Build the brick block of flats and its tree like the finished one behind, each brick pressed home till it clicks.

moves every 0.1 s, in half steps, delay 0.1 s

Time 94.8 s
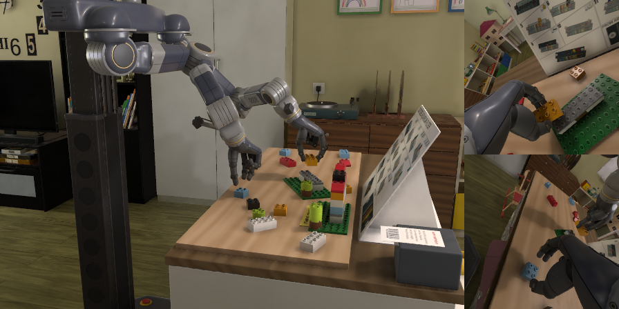C513 R510592568500600500552500585043t515518624i524576625m506576625r490541566l479539560e477510608 L564585598500600500400500490027t515474624i524432625m507432625r490458556l478458551e512550668

L493496441500482500500e522488433
L495500468498490499500e510494463
L496502488
hold
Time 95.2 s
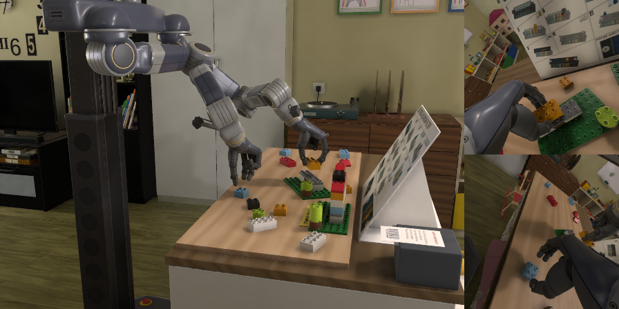C513 R510592568500600500552500585043t515518624i524576625m506576625r490541566l479539560e477510608 L563585589500600500402500481027t515474624i524432625m507432625r490458556l478458551e515548658

L498500499500500500500
hold
hold
L495500504498500499500
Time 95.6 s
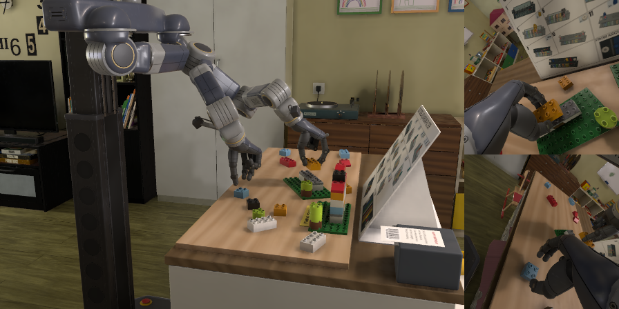C513 R510592568500600500552500585043t515518624i524576625m506576625r490541566l479539560e477510608 L563585589500600500402500481027t515474624i524432625m507432625r490458556l478458551e515548658

L495504508497498498500
L496514507
L498524503
L499526502
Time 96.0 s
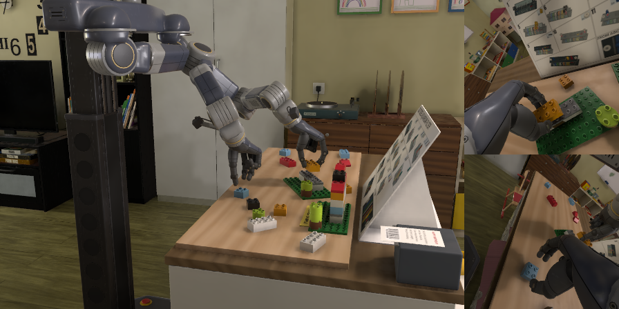C513 R510592568500600500552500585043t515518624i524576625m506576625r490541566l479539560e477510608 L563588590501600498402500480027t515474624i524432625m507432625r490458556l478458551e513551660

L498522499
L497516501
L497512501
L498506499
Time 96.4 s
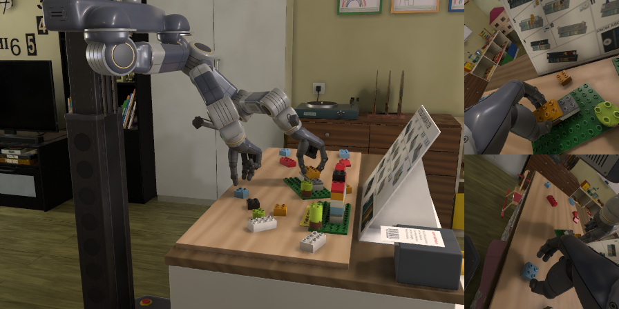C513 R510592568500600500552500585043t515518624i524576625m506576625r490541566l479539560e477510608 L563592590501600498402500480027t515474624i524432625m507432625r490458556l478458551e512552660

Lt502485496m499507498r499499500
hold
hold
L497510501t504475492i499513497m499512496r500500501l501500501
L497516501t505462484i498520494m499518493
